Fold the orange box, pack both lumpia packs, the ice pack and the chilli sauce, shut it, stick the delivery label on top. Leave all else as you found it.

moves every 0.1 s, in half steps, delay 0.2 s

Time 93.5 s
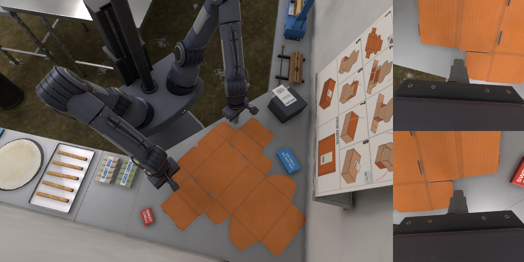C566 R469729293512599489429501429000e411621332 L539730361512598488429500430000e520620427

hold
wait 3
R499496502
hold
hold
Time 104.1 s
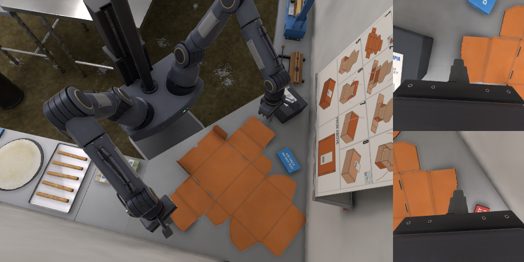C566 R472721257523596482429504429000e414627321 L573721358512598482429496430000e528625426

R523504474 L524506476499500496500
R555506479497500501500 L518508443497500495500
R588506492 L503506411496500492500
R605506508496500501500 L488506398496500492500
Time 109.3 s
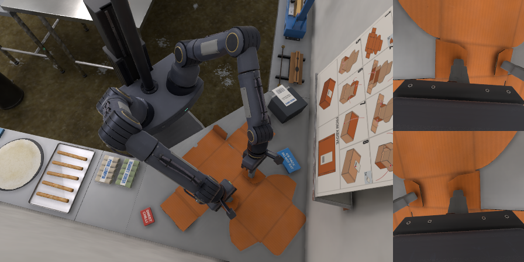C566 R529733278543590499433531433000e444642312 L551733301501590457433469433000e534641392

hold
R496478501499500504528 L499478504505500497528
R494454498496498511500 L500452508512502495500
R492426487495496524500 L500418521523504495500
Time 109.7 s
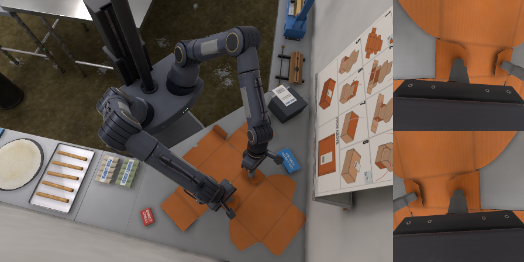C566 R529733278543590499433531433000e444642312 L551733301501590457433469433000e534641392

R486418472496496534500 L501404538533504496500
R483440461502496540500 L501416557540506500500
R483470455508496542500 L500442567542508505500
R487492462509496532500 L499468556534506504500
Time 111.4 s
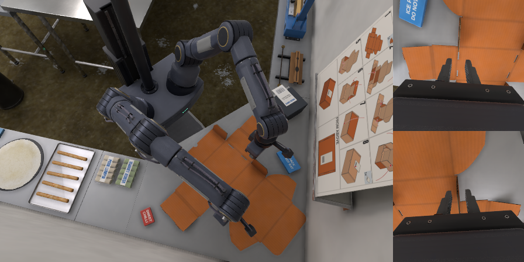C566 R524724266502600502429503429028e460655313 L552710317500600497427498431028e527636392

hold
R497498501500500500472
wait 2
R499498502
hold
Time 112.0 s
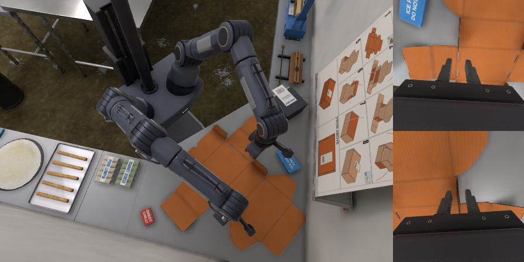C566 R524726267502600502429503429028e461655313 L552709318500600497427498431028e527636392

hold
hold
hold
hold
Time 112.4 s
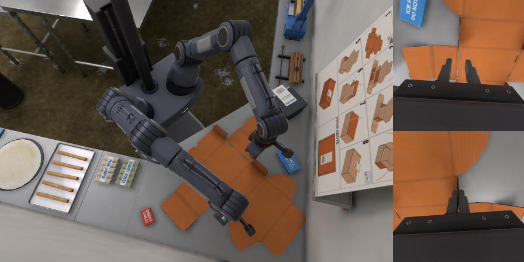C566 R524726267502600502429503429002e461655313 L552709318500600497427498431028e527636392

hold
R497494503495500494500
R494490506487500488500
R488486511477500478500
R485482514470500470500
R479480519463500463500
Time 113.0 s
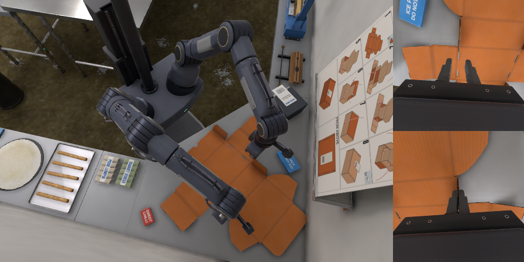C566 R523725267507600498429503429002e457650314 L552710317500600497427498431028e527636392

R476480522458500460500
R474484523455500457500 L499510502
R476490524458500460500 L499530502
R478494524465498464500 L500550500
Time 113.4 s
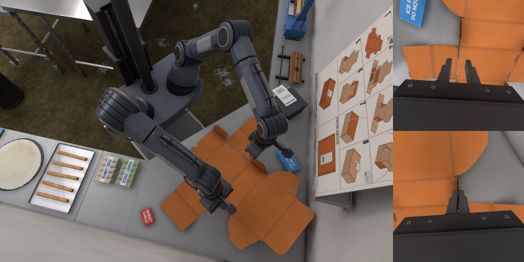C566 R520721271531591473430503429002e442631324 L552710318500600497427498431028e527636392

R483498520474498475500 L500562500
R490500512485500487500 L498552499
L497536501
R497502501498500499500 L497518501500500500500
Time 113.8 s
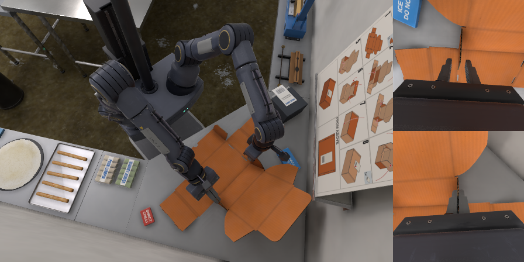C566 R515719275554569452431503427002e442623341 L552719317500600497427498431028e528638390

L499506502
hold
hold
hold
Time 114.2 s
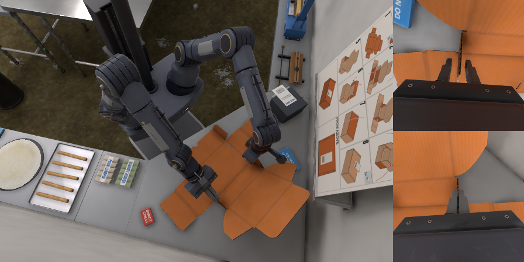C566 R515719276555567450431503427002e444623344 L552725317500600497427498431028e529639389

L500498500505500504500
L501498498508502509472
L500498500506502506500
hold
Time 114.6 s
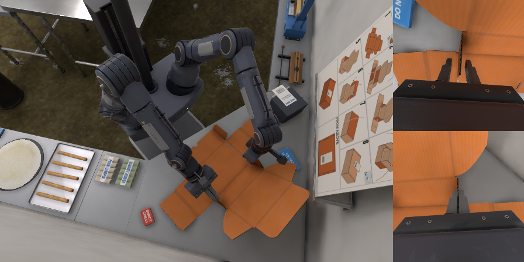C566 R515719276555567450431503427002e444623344 L552725317498600500427498431028e529640389

L497498501
hold
hold
hold
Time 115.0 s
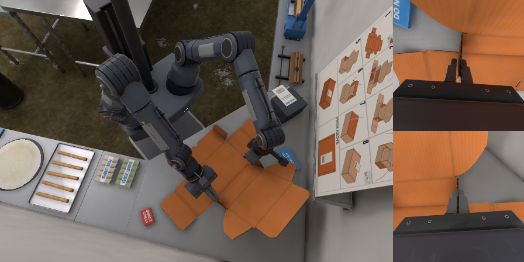C566 R515719276555567450431503427002e444623344 L552724317496600501427498432003e530642387

hold
R500502500498500499526
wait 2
R500502500500500500500
hold
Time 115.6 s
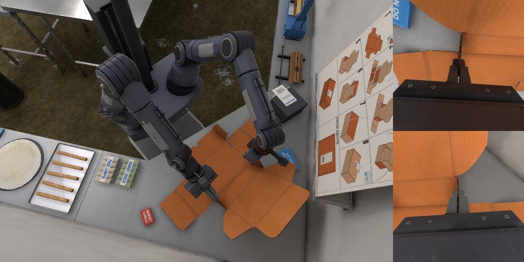C566 R515719276555567450431503427002e444623344 L552724317496600501427498432002e530642387

hold
hold
hold
hold
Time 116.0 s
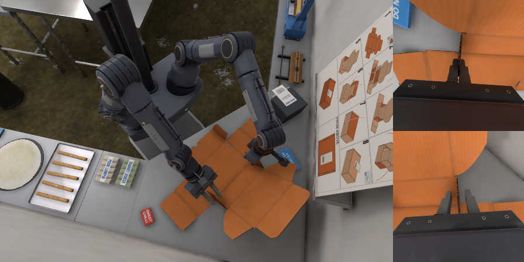C566 R515719276555567450431503427028e444623344 L552724317495600502427498432002e530642387

hold
R491480510503500503500
R476464522506500506500
R449460549511502512500
R427468573516502516500
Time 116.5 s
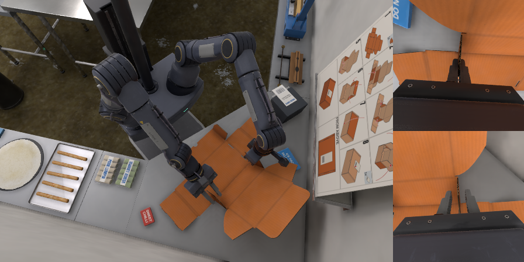C566 R513716277554569451431503427028e442622344 L552724317495600502427498432002e530642387

R413482590518500516500
R408498595518502516500
R407508597517502518500
R408512595516502517500
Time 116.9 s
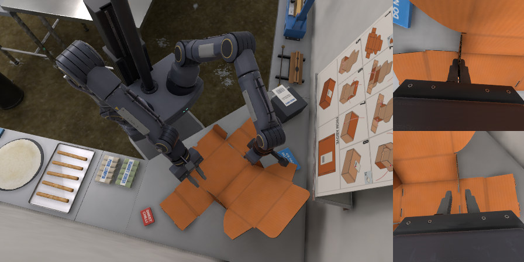C566 R497711293546579459430504428028e421616348 L552724317495600502427498432002e530642387

R417518583514502515500
R435524568513500512500
R456522547510500509500
R471514531506500506500
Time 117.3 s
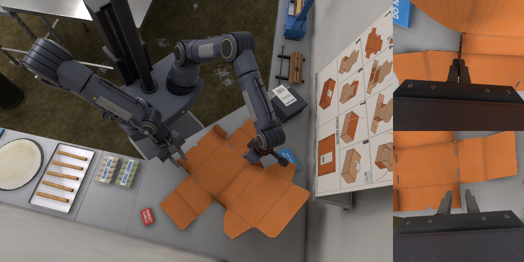C566 R479714311537587468429504430028e400616351 L552724317495600502427498432002e530642387

R487506515
hold
hold
hold
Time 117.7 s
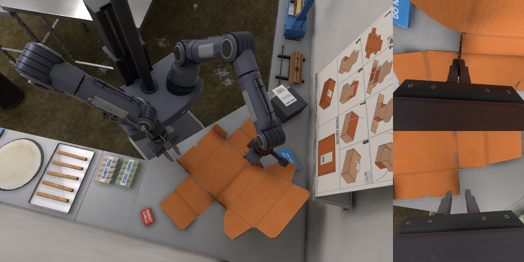C566 R474717316533590471429504430028e394617349 L552724317495600502427498432002e530642387

R497498501
R499500502
R505514497
R509528492
R512536489
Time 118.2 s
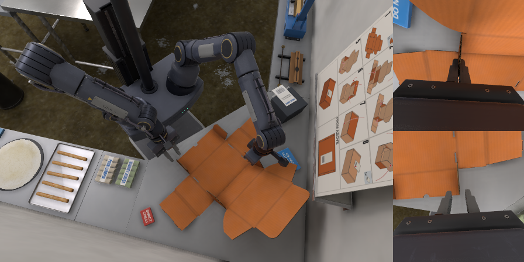C566 R475717316534590471429504430028e394617349 L552724317495600502427498432002e530642387

R514538490
R511530493
R506518495
hold
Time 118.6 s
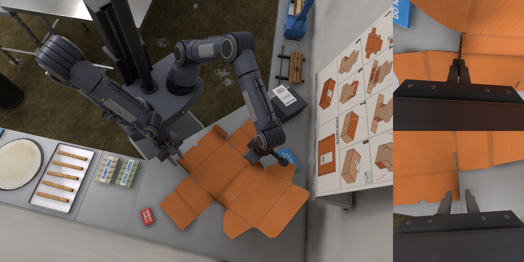C566 R477725314533590471429504430028e408615352 L552724317495600502427498432002e530642387

hold
R499498502
R499500502500502500472
hold
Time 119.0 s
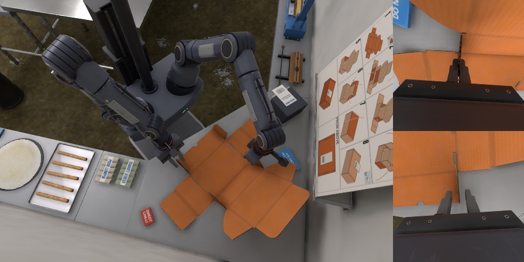C566 R478727313533590471429504430028e412615352 L552724317495600502427498432002e530642387

R499498502
hold
hold
hold
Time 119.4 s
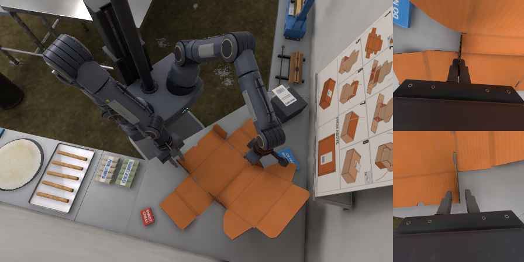C566 R478727313533590471428504430025e413615352 L552724317495600502427498432002e530642387

hold
hold
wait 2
R501496498505500506507
R504490495512500514500
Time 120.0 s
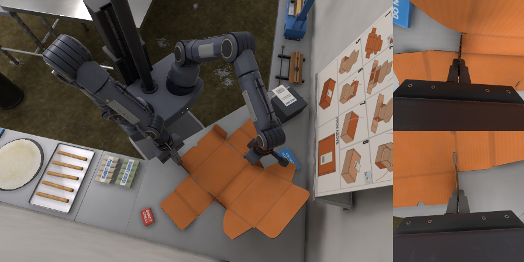C566 R478727313533590471429504430002e413615352 L552724317495600502427498432002e530642387

R507482490524500524500
R514476483535502534500
R524476478542500540500
R534480473539500537500
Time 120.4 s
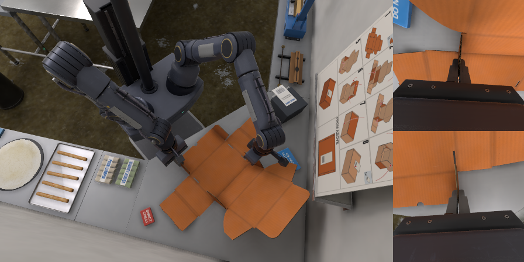C566 R479724311520597483428503430003e413615348 L552724317495600501427498431002e530642387

R540486466524502522500
R541494463
R544504461497504497507
R544514461
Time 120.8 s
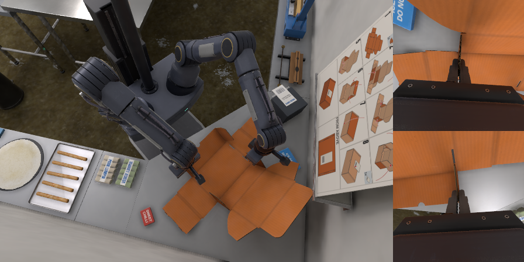C566 R485721305496600507428502431004e431620339 L554724317497600500428498430002e530642387

R544526461495504496500
R537534468
R529540474496504499507
R521540481
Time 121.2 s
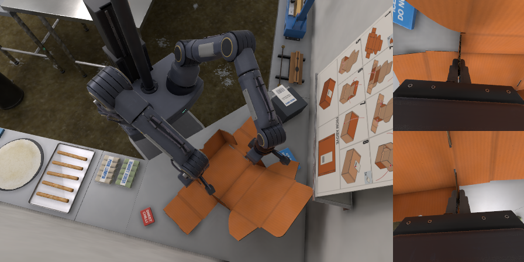C566 R493722297496600506427501431003e440625335 L553724317497600500429498430002e530641387

R511528491
R504514499
hold
hold
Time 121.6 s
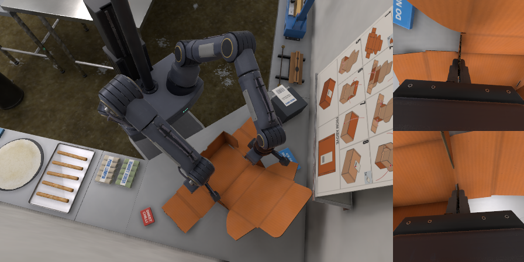C566 R497728293496600506427501432003e446629332 L553724317496600501428498431002e530642387

R503510499501500503490 L491500501495500494500
R503514497506500506500 L491500503490494486500
R505516497506500506500 L486502506485490474500
R505518497505500506500 L481504507480486464500
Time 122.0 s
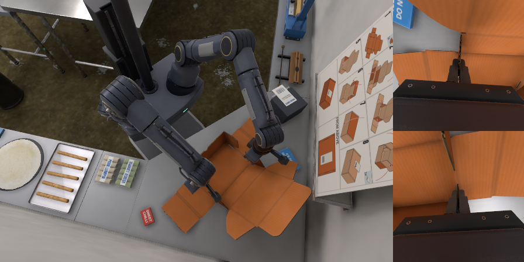C566 R497728293495600507427501432003e447629331 L552725317500600498429498430002e529641388

R506520495503502503500 L479508508475482459500
R506524495503502503500 L479508508473482458500
R506526495501500503500 L481510509474482463500
R506528495501502503500 L481512507475484467500e411484483
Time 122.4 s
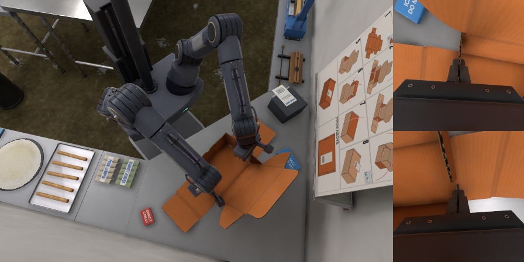C566 R498729292488598514427501432002e451634328 L549726319529594484439505421002e518631393

R504526495 L484510505477488472500
L487508507480494477500
L490510505484498483500
L492508504490500486500
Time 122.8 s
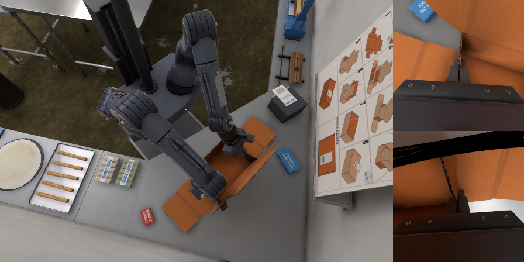C566 R499731292483597518427500432002e455638326 L546728320552580471450502414002e498626390

L493506502494500492500
R502516501495500494500 L495506503497500495500
L496504501
hold
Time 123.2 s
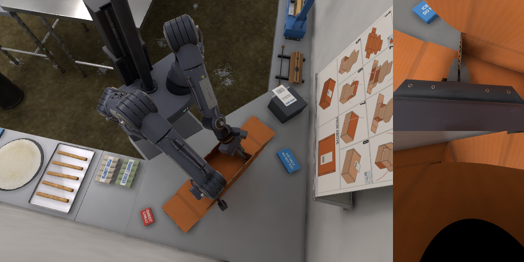C566 R499731292484597517427500432002e455638326 L546729321558574467450500413002e485628386

hold
R500500500500500500500
hold
hold
hold
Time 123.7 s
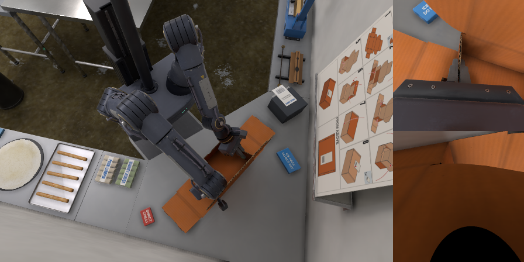C566 R499731291483597518427500431002e455638326 L545729321558574467451500413002e484628386

R499498502498500499516
hold
hold
hold
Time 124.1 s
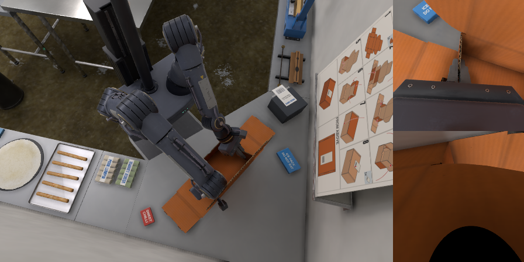C566 R499731292483597517427500431002e455638326 L545729321559574467450500413002e484628386

hold
hold
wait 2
R499488502497502495500
R497468501
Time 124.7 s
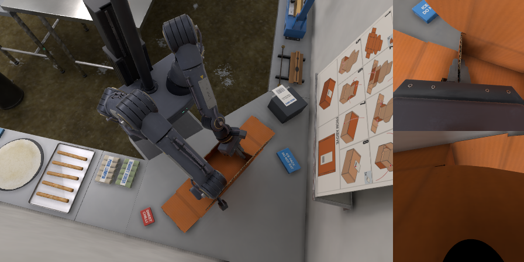C566 R499731291484597517427500431018e455638326 L545729321558574467450500413002e484628386

R497428503499500497500
R494400500497500497500
R477406478489500488500
R459434450481500475482
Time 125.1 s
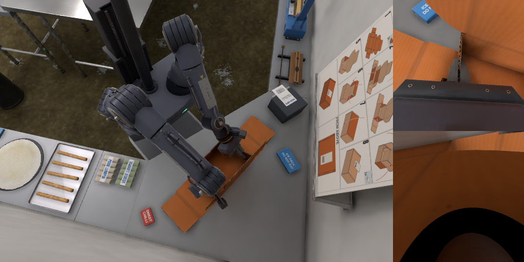C566 R499721292486598515427501432018e451634328 L545729321558574467450500413002e484628386

R441470421470498463500
R431496405461498456500
R428506402460498454500
R430508403461500452500
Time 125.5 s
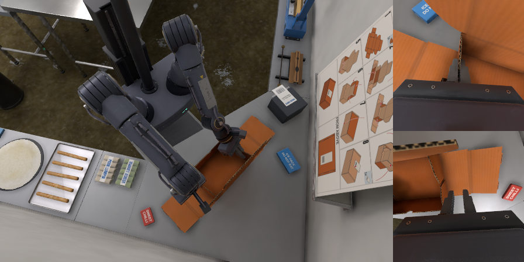C566 R489709279508600498428504431011e435625331 L545729321558574467450500413002e484628386

R434518410464500455500
R442532419464500460500
R460552446474500475500e471518466
R479568473486502491500
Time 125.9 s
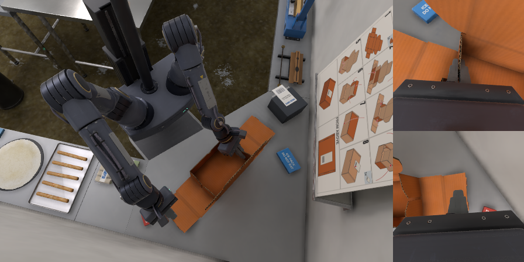C566 R475713258540587472431509429000e414621330 L545729321558574466450500413002e484628386

R497558491494500498500
R497538497
R497514501498500499500
hold
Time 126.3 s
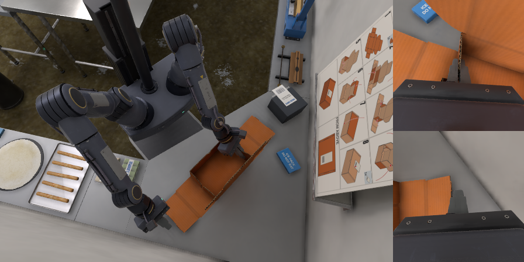C566 R470725252546581464431507428000e410625323 L545729321558574466450500414002e484628387

R501498503
hold
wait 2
R503498503
hold
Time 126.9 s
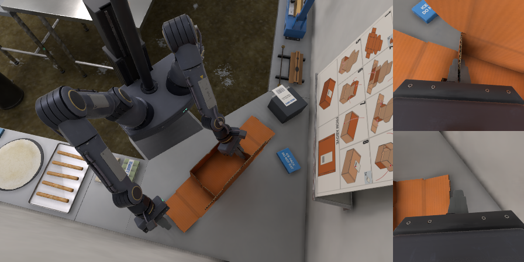C566 R470726252547581464431507428000e410626321 L545729321558574466450500413002e484628386

hold
hold
R501522509
R504544514500502500500
R506534514501502498500
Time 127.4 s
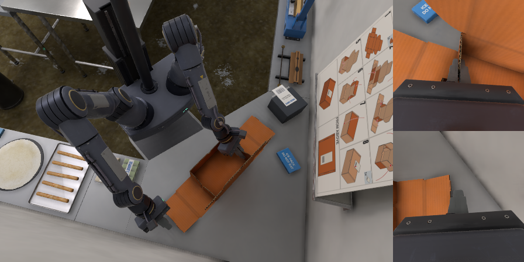C566 R471726252547581464431507428000e410626321 L545729321558574466450500413002e484628386

R510506516503500497500
R512482516506500495500
R517470518509500490500
R524476524516500484500
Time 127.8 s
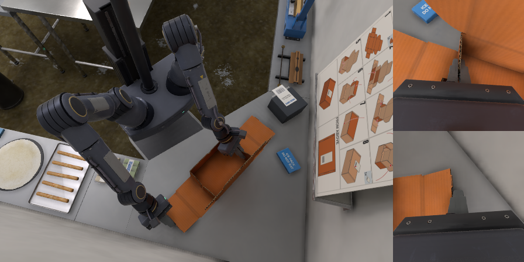C566 R472732255547581464431509428000e410629318 L545729321558574466450500413002e484628386

R528492532521500479500
R532514537526498477500
R539528544529496474500
R550532553530496472500
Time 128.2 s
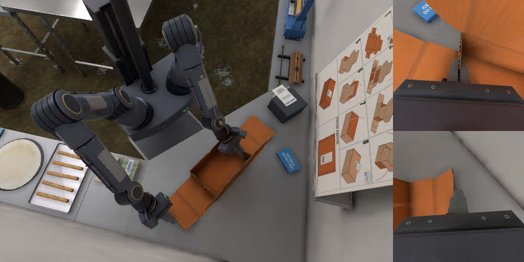C566 R475728258555578471431523431000e406628319 L545729321559574467451500413002e484628386

R546522546525500474500
R534502538516500484500
R525486529506498495520
R526470529502496501500
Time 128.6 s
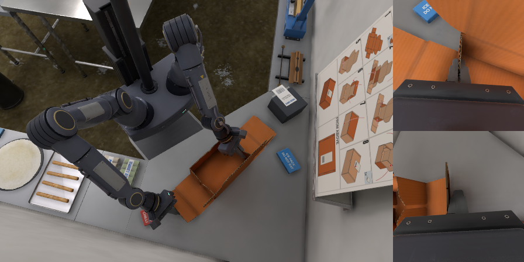C566 R483733266569571487439549438000e401636310 L545729321559574467451500413002e484628387

R525458529503494503540
R523456526504492508540
R526464525504490514540
R527472527502488520535
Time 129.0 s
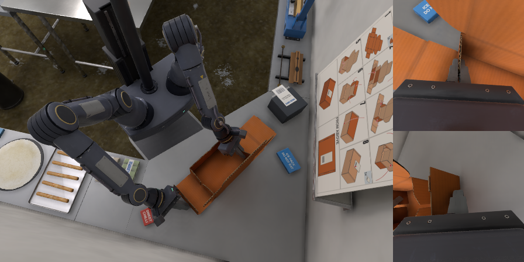C566 R487727270569571491439551439004e403632314 L545729321559574467451500413002e484628387

R530480530501490523500
R536488539500492525500
R537490541499492523500
R529482534500494515500
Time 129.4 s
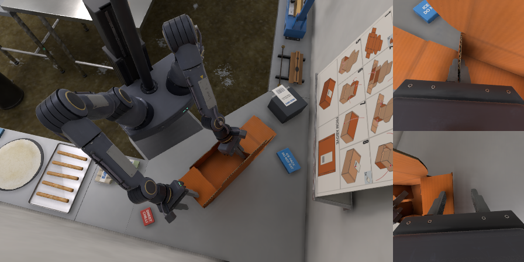C566 R492720275560580497438544436053e411627320 L545729321559574467451500413002e484628386

R519470525
R522462524
R530470532
R529496534
